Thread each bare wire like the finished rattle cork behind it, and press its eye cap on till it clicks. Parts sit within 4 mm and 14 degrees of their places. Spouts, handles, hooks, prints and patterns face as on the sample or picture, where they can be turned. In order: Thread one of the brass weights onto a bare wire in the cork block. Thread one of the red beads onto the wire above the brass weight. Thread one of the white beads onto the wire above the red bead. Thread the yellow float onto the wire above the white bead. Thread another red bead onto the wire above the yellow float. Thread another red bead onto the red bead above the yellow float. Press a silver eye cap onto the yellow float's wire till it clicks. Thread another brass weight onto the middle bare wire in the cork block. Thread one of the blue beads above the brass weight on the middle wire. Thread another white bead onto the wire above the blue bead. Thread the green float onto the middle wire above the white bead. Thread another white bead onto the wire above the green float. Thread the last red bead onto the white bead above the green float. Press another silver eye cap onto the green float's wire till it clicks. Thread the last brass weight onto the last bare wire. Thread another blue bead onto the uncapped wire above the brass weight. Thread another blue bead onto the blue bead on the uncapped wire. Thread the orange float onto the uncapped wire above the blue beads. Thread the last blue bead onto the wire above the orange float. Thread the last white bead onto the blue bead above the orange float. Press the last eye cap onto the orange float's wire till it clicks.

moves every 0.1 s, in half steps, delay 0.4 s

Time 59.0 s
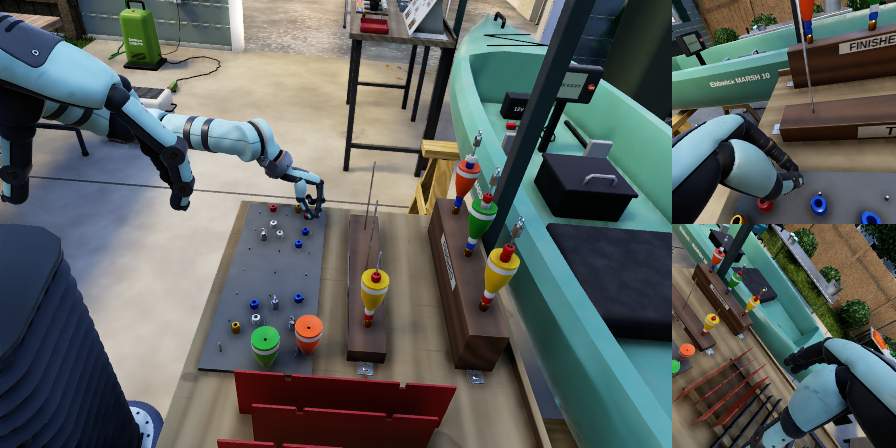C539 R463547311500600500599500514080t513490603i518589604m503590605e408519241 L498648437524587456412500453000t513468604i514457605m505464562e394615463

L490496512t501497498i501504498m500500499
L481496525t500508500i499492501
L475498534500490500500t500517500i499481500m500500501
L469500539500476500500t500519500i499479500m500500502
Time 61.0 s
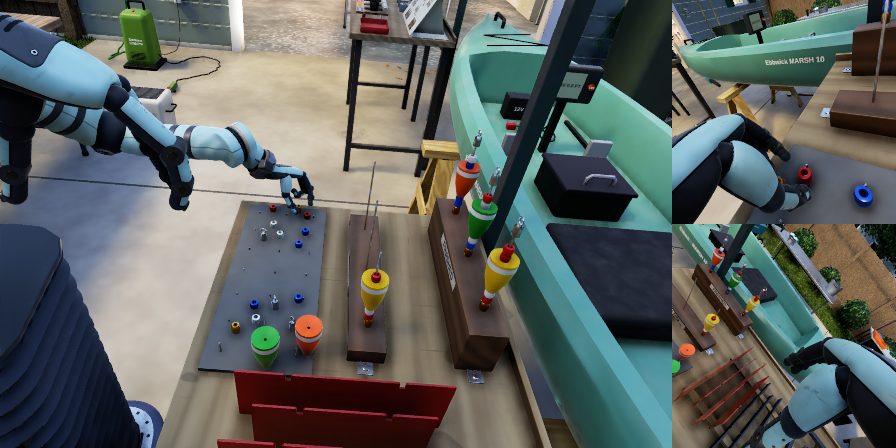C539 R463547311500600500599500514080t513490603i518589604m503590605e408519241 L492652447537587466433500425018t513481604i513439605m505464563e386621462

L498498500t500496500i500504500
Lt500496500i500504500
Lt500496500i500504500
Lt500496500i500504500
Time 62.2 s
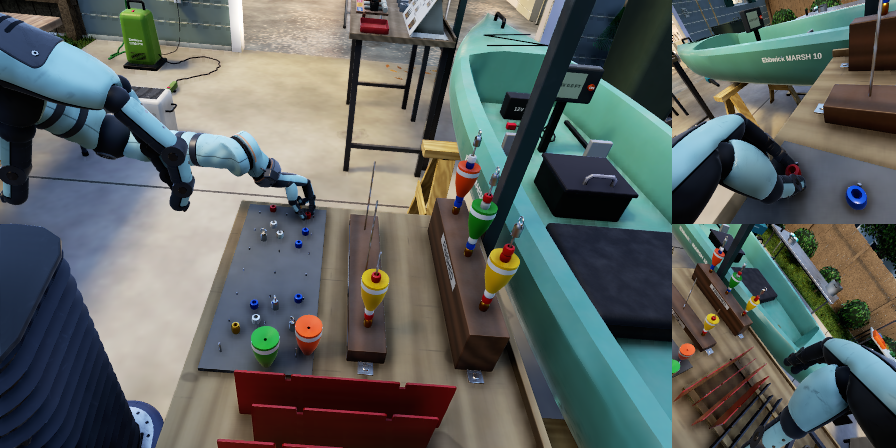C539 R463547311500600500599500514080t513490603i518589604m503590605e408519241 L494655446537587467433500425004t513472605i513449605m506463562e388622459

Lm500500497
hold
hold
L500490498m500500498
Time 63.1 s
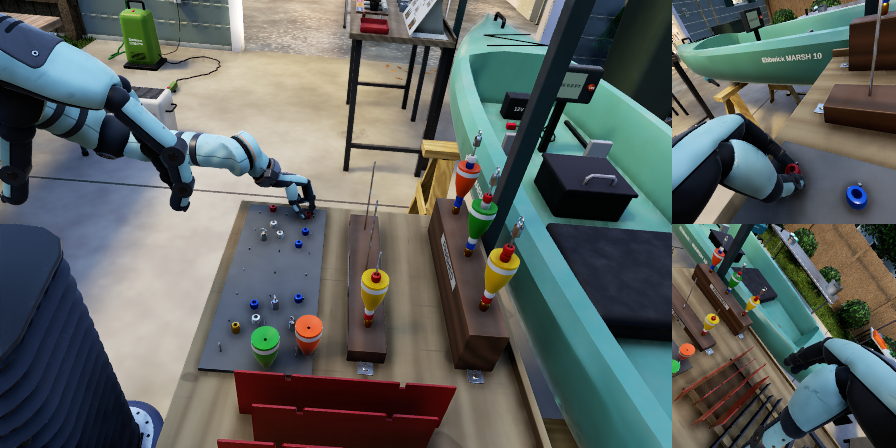C539 R463547311500600500599500514080t513490603i518589604m503590605e408519241 L494655446537587467433500425002t513471604i513449605m506463555e388622459

L526436424500510500500
L529436419500512500500
L529440417500512500500
L528442415500512500500
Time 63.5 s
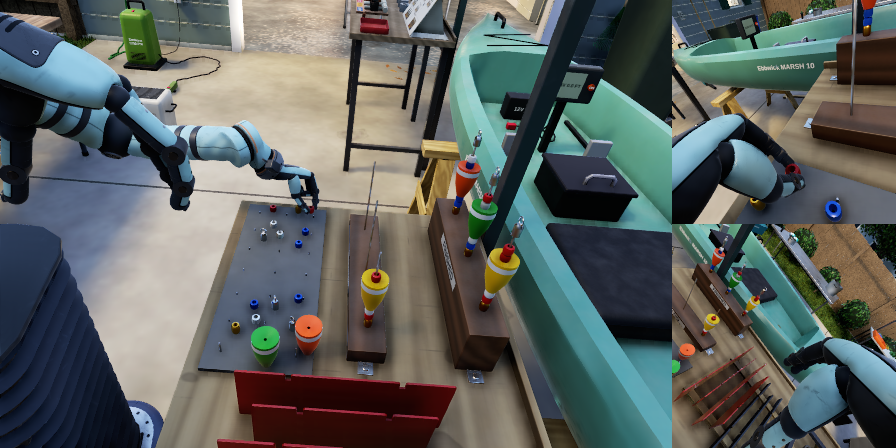C539 R463547311500600500599500514080t513490603i518589604m503590605e408519241 L495648442536587466432500427003t513471604i513449605m506463553e392621458

L528444415500512498500
L530446413500512498500
L530448413500512500500e556466454
L530448413500512500500
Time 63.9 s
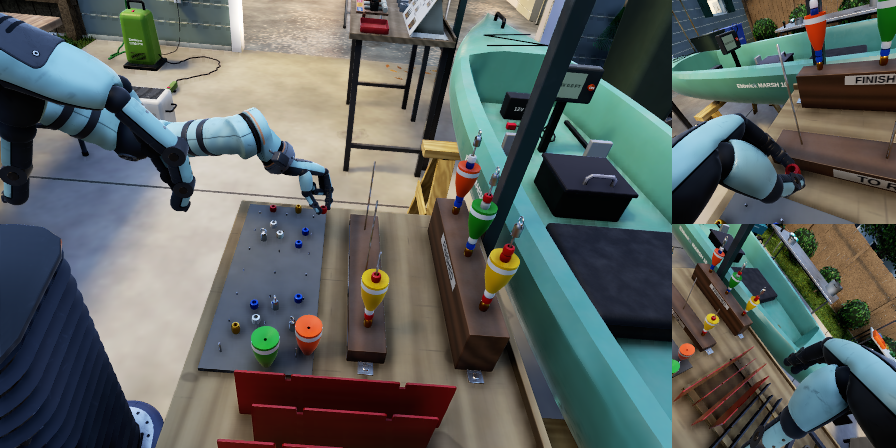C539 R464547311500600500599500514080t513490603i518589604m503590605e408519241 L503633422533587463425500434003t513471604i513449605m506462553e404617451

L530450415498512500500
L530450413498512498500
L528452415500512498500
L527454419500512500500
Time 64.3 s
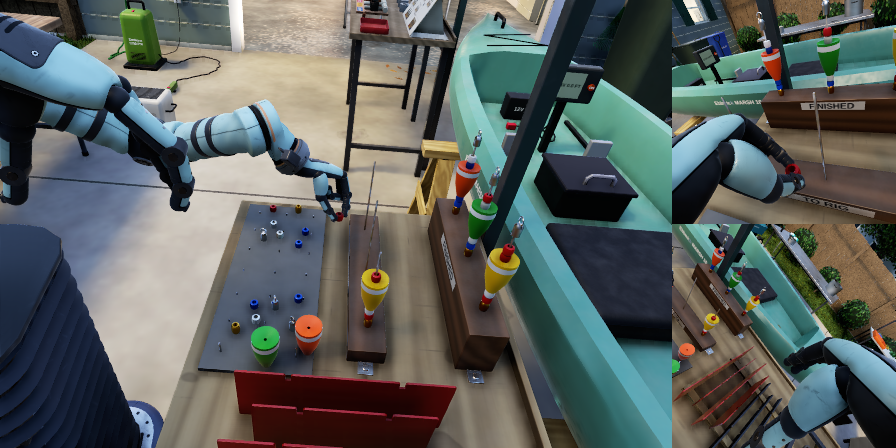C539 R464547311500600500599500514080t513490603i518589604m503590605e408519241 L510621403530587460419500441003t513471604i513449605m506462553e417612441

L521460434500510500500
L516470453500506498500
L507482477
hold
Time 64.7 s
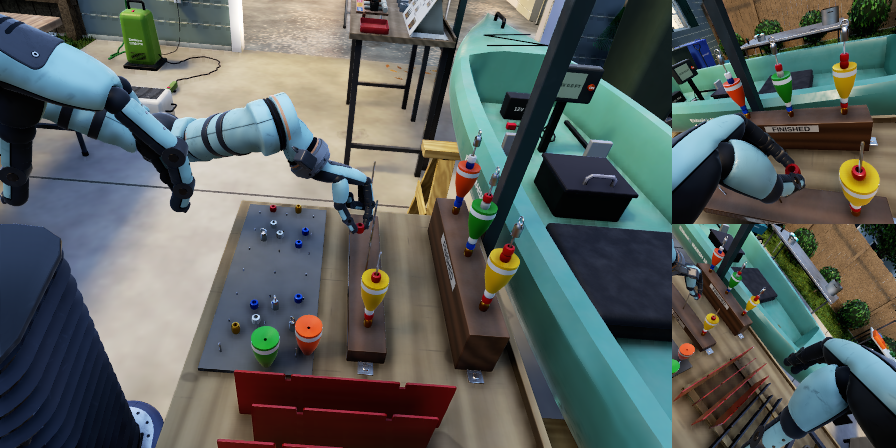C539 R464547311500600500599500514080t513490603i518589604m503590605e408519241 L517611383526587457414500449003t513471604i513449605m506462553e427603428

hold
hold
hold
hold
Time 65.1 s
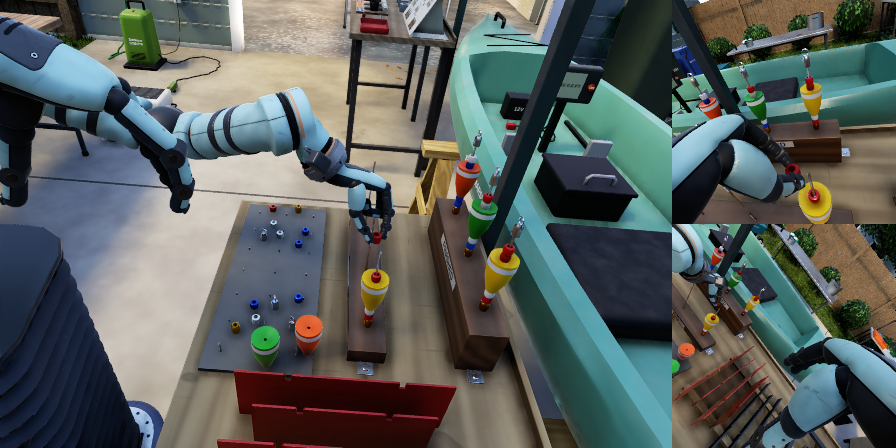C539 R464547310500600500599500514080t513490603i518589604m503590605e408519241 L521605372523587456412500453003t513471604i513449605m506462553e432596420

hold
hold
L497496505
hold
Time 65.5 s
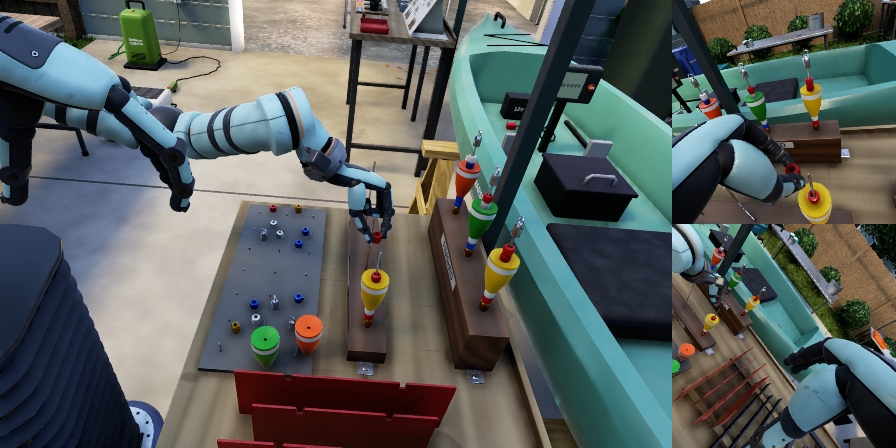C539 R464547311500600500599500514080t513490603i518589604m503590605e408519241 L521605372524587456412500453003t513471604i513449605m506462553e432596420

hold
hold
L504500487e507486493
L509502477e513476490
L506502483e510480497
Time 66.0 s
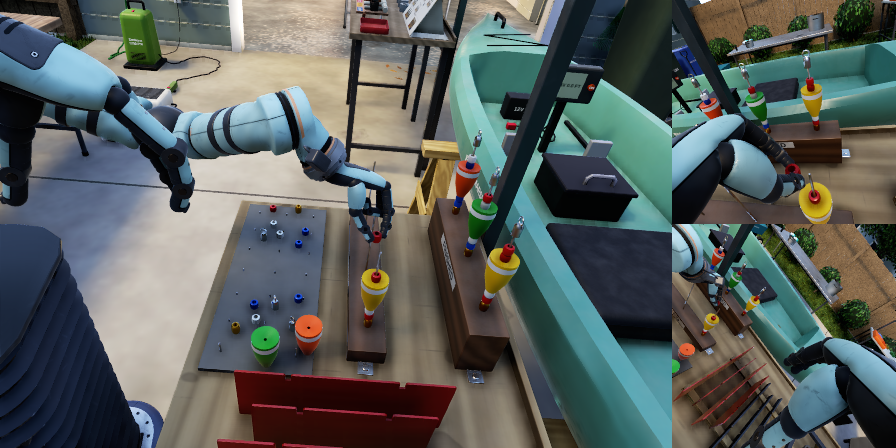C539 R464547311500600500599500514080t513490603i518589604m503590605e408519241 L521605372524587456412500453003t513471604i513449605m506462553e432596420

L499504496e505490503
L496508503
L496514503
L496522503
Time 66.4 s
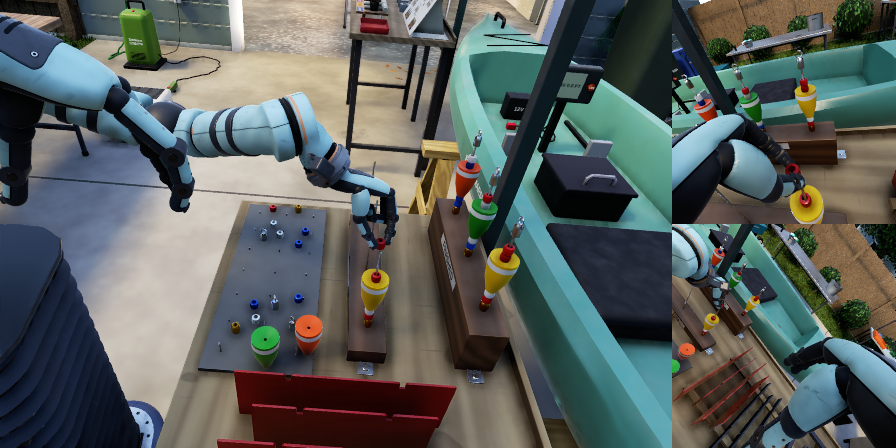C539 R463547311500600500599500514080t513490603i518589604m503590605e408519241 L522606369524587456412500453003t513471604i513449605m506462553e433594419

L498530500
L498534500
L496536503
L496526503
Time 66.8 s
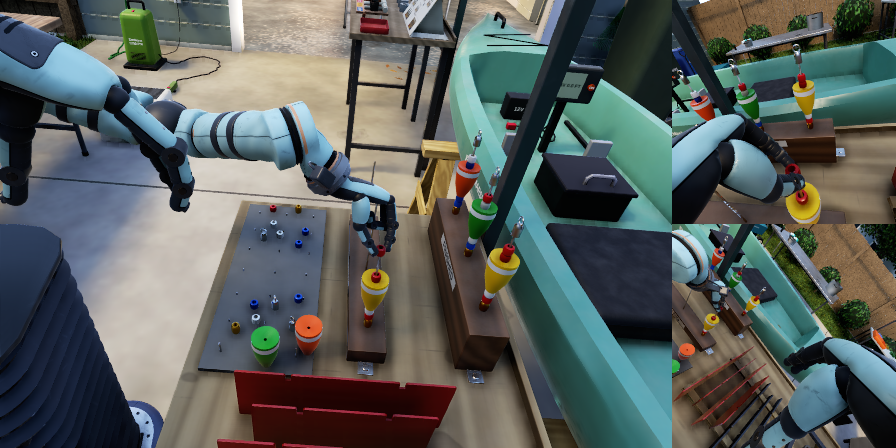C539 R463547311500600500599500514080t513490603i518589604m503590605e408519241 L522609369524587456412500453003t513471604i513449605m506462553e433594420

L496514503
L496506503
hold
hold
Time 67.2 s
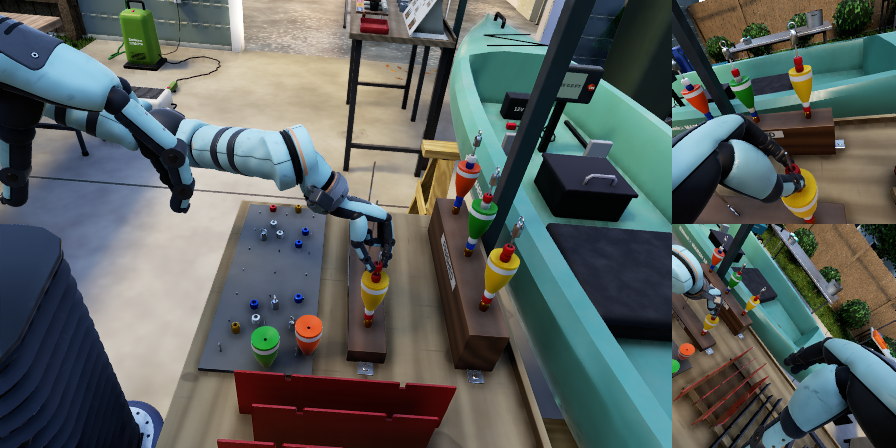C539 R464547310500600500599500514080t513490603i518589604m503590605e408519241 L522617369524587456412500453003t513471604i513449605m506462553e432597420

Lt500493498i501508498
L497496505t500497499i500503499
Lt500501500i500499500
Lt500501500i500499500
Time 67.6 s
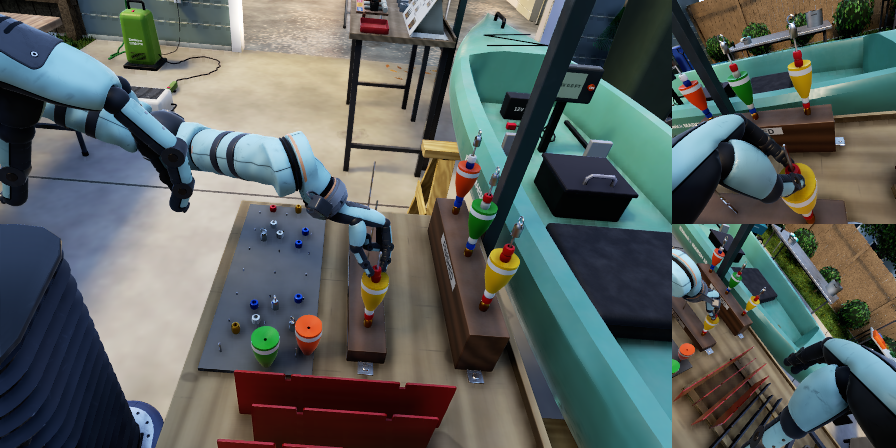C539 R463547311500600500599500514080t513490603i518589604m503590605e408519241 L522619369524587456412500453003t513471604i513449605m506462553e431598420

L497494505t500502500i500498500
L495492507t500502500i500498500
L489492508t500506500i500495500m500500501
L481492511t500507500i500495500m500500502
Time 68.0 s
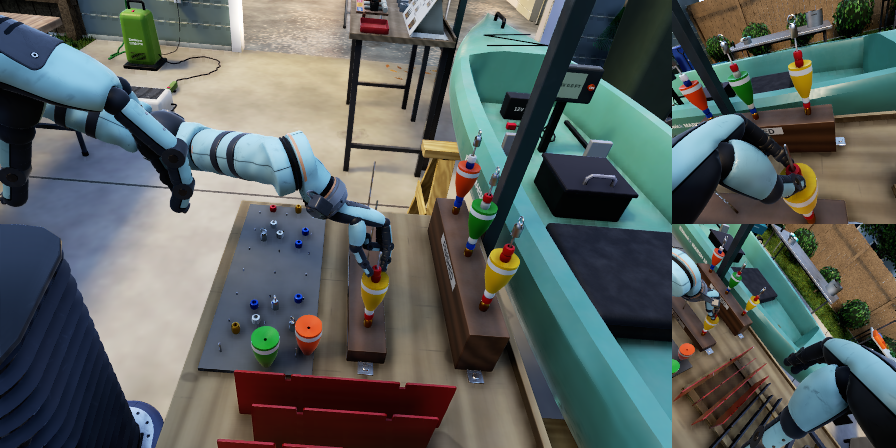C539 R464547310500600500599500514080t513490603i518589604m503590605e408519241 L522619369524587456412500453005t513472605i513447605m506462553e431598420

L467496511505500503500t500506500i500496500m500502506
L451508511511498507500m500502506
L434524507520496511500m500501506e485526508
L424540503527496516500m499499504e484528498
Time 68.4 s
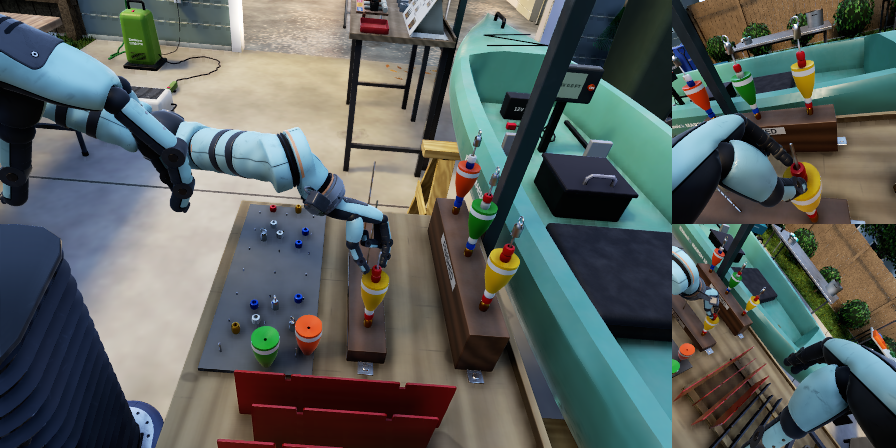C539 R464547311500600500599500514080t513490603i518589604m503590605e408519241 L521618370524587456412500453010t513476605i513444606m506462553e431599421

L421552501529494520500
L425558501531494520500e484526486
L429562500531494518500m500500501e488518490
L436562501529494518500e485522482
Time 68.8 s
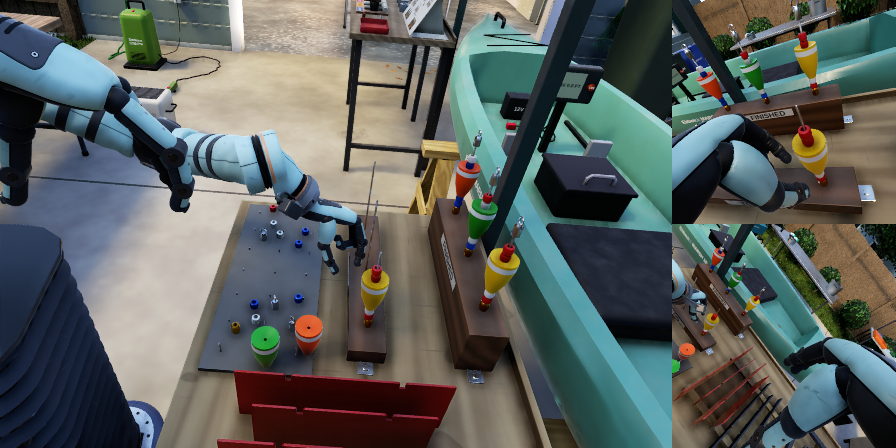C539 R463547311500600500599500514080t513490603i518589604m503590605e408520241 L509622372519592466413500451015t513480605i513441606m506464560e428604424

L451556499525496517500e486520476
L467544499518498512500
L484524498511498507500
L494506501
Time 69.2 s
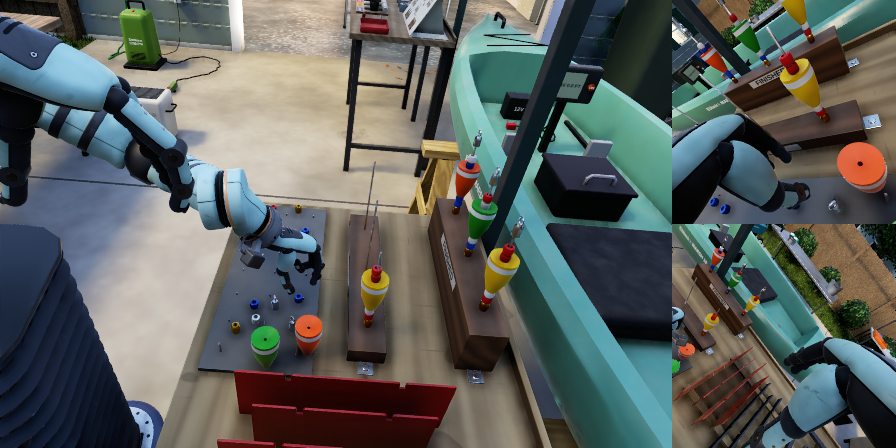C539 R464547310500600500599500514080t513490603i518589604m503590605e408519241 L493636373507599489415500447016t513480605i513441606m505463562e424610422

hold
hold
L509508493t500497500i500504500
L520522483t500495500i500506500
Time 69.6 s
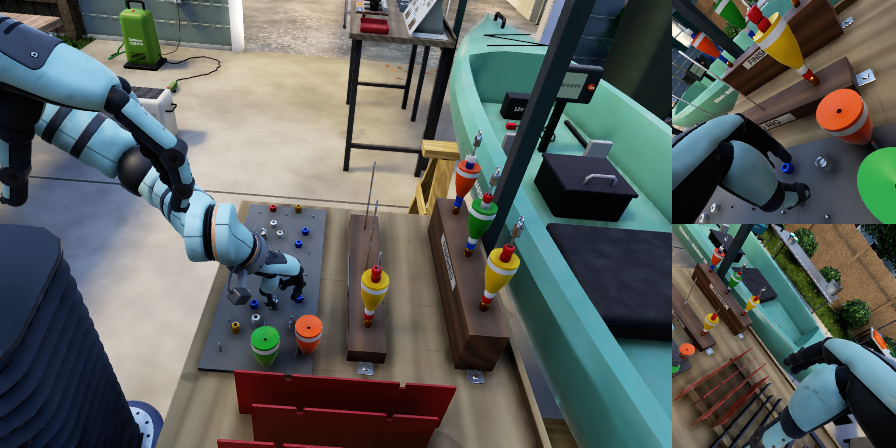C539 R464547310500600500599500514080t513490603i518589604m503590605e408519241 L487644373500600501416500445016t513480605i513441606m505464562e421614418

L518526485t500495500i500506500
L513520490t500495500i500506500
L505514495t500496500i500506500
L502508498t500496500i501506500
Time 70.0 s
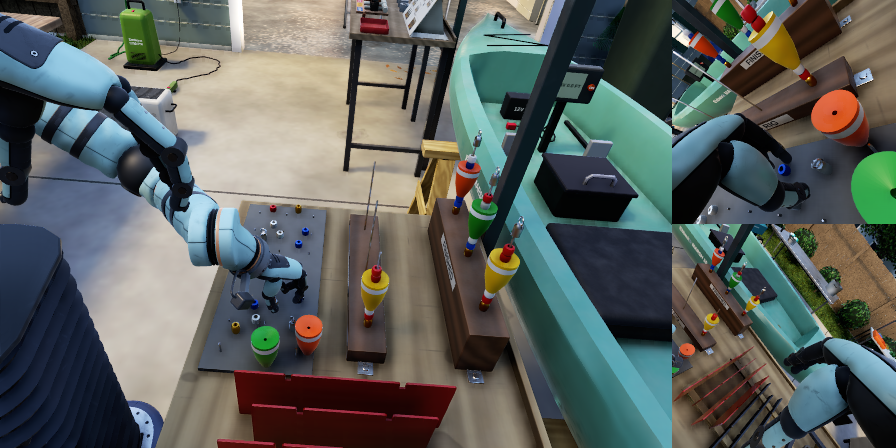C539 R463547311500600500599500514080t513490603i518589604m503590605e408519241 L489646371500600501416500445014t513479605i513442606m505464562e422613417

Lt500495500i501507500
L498498502498500500500t500495500i501506500
Lt500495500i501506499
Lt499495500i500504499
